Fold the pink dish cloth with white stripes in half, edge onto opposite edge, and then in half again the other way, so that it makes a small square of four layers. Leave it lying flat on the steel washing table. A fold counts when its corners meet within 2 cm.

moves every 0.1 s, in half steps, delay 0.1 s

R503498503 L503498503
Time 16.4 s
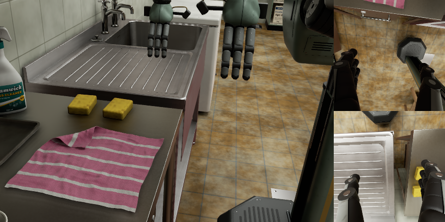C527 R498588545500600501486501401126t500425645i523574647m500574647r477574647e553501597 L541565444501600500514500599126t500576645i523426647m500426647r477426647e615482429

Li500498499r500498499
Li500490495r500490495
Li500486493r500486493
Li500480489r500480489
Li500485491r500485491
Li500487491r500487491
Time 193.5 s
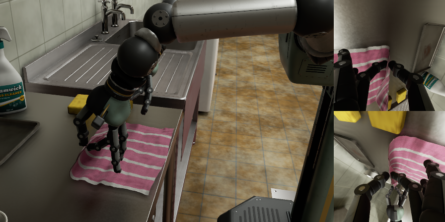C527 R477607480450566443585549482000t500491646i523578645m500508648r477577645e543570591 L466609413453588508414453519000t500507646i523413641m500490648r477422645e577535415

R556534488503500507500 L556530488501500506500
R538524494 L538520494501500506500
R521512499500500502500 L523512499
R510504502 L512504501
hold
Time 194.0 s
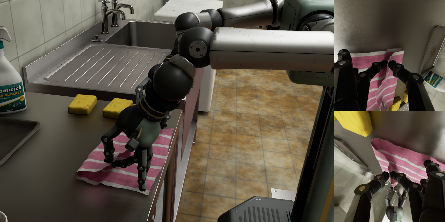C527 R488614477448564444583552482000t500491646i523578645m500508648r477577645e543575593 L476615411449586509416448518000t500507646i523413641m500490648r477422645e588547408

hold
L504498501
hold
R508502500 L511502498
R516510500 L520508494
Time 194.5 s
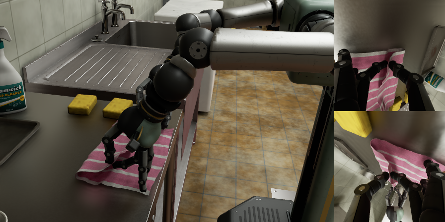C527 R488614477448564444583552482000t500491646i523578645m500508648r477577645e543576592 L476616411449586509416449518000t500507646i523413641m500490648r477422645e588547407

R525516497 L525514491
R528518496 L526514492
R526522496 L525514491
R522526495 L520514492
R513524497502500502500 L513510495
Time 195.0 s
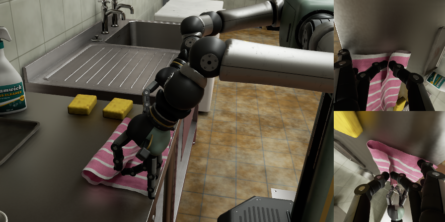C527 R494616477448564444584551482000t500491646i523563650m500508648r477577645e544578593 L482620409449586509416448518000t500507646i523413641m500490648r477422645e592562405

hold
hold
hold
hold
hold
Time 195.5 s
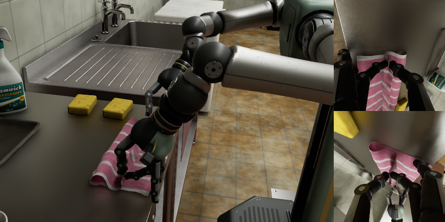C527 R495616477449565444584551482000t500491646i523559651m500508648r477577645e544578592 L483621409450586509416449518000t500507646i523413641m500490648r477423645e592564405

R503520497
L500500500
hold
hold
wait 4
L502500500500500502500
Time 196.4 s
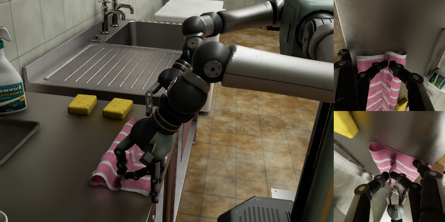C527 R495617477449565444584551483000t500491646i523558651m500508648r477577645e544578592 L483621409450586509416449518000t500507646i523413641m500490648r477422645e592563405

hold
hold
L500500500
hold
hold
